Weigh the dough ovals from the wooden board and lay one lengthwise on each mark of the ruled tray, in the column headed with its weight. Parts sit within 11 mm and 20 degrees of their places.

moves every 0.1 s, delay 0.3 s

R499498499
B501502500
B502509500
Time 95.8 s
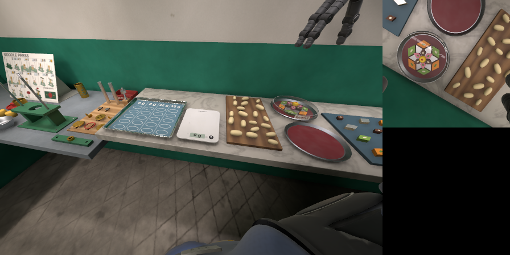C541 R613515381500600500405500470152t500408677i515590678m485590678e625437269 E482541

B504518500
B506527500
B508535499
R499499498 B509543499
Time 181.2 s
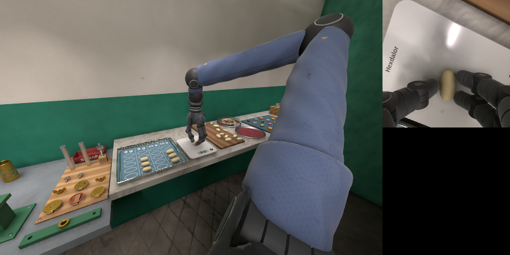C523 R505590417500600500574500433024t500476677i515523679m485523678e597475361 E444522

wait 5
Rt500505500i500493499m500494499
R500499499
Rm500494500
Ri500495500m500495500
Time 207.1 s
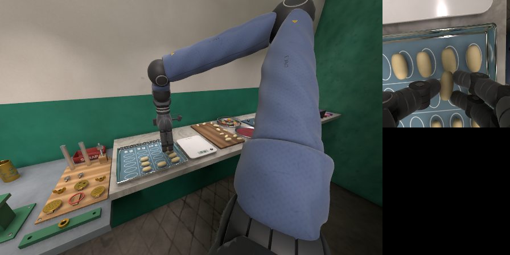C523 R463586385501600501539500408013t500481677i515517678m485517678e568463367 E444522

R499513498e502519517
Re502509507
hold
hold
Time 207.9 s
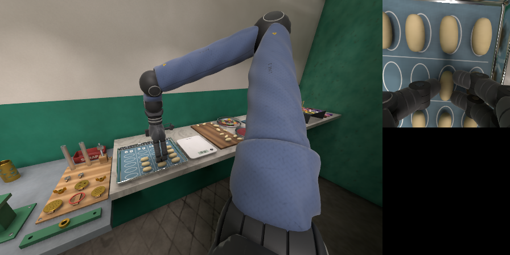C523 R459594383500600500545499411013t500481677i515517678m485517678e563469375 E444522

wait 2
R501499499
hold
Rt500503499i500498500m500498500
R500498499t500501500i500499500m500499500
Rt500499500i500501500m500501500
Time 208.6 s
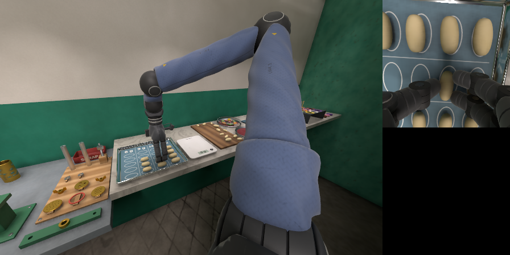C523 R459594383500600500545499411013t500481677i515517678m485517678e563469375 E444522

Rt500498500i500502500m500502500
Rt500498500
hold
Rm500502500
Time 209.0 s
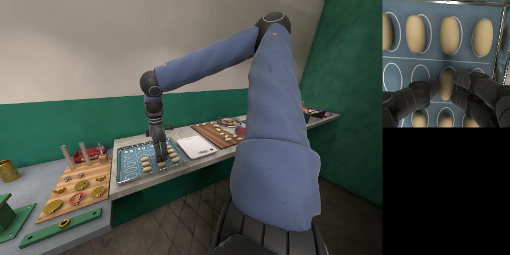C523 R459594383500600500545499411015t500480677i515518678m485517679e563469375 E444522

hold
hold
R501488499t500498500i500502500m500502500
R505477502
R518473512501499500500
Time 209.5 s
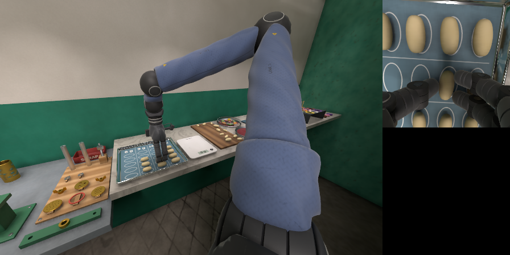C523 R459594383500600500545499411018t500479677i515519678m485520679e563469375 E444522

R533477523
R542483529500499500500
R545489531
R545492532500499499500e530502484
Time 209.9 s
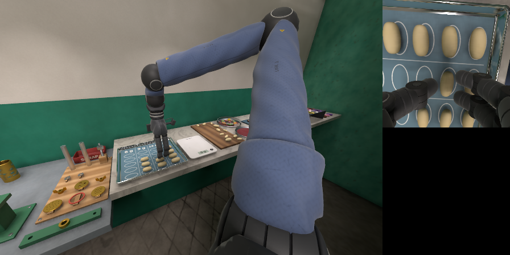C523 R465586387500600500546500411022t500477677i515521678m485521679e573469370 E444522

R545493532e523492476
R546493532501499499500e522494478
R547495532
R547497533501499499500
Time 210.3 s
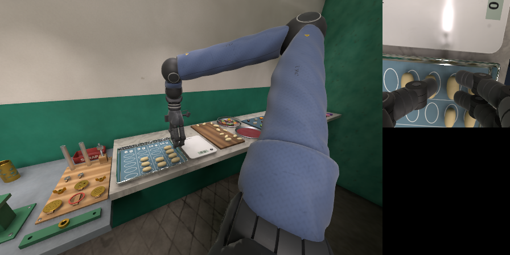C523 R483581400499600499547500412022t500477677i515521678m485522679e587470363 E444522

R546499533
R546499533
R546499533501499499500
R547499532
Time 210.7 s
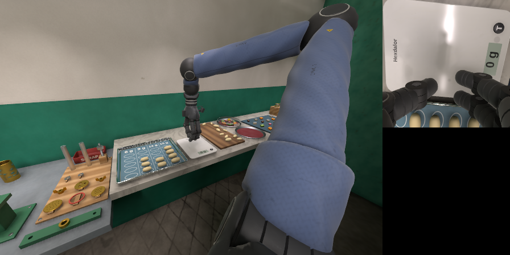C523 R505580416499600499548500412022t500477677i515521678m485522679e598472357 E444522

R547500532
R546501533502499499500
R546503533
R546504532501499499500
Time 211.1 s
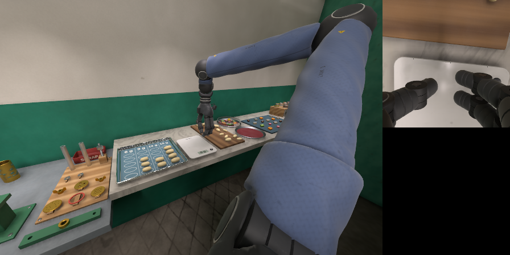C523 R523580429499600499549500413022t500477677i515521678m485522679e603473353 E444522

R545505531
R537507525501499498500
R527509518
R514505509
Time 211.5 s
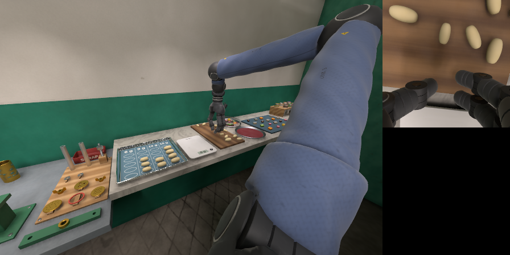C523 R542582443499600500550500414022t500477677i515521678m485522679e605474352 E444522

R504501502
R501498499
hold
R500500499
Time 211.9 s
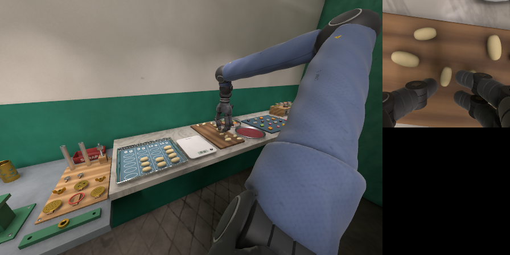C523 R552585450500600500551500414022t500477677i515521678m485522679e605475353 E444522

R500508499
R500516499
R500517499500499501500
R500511499
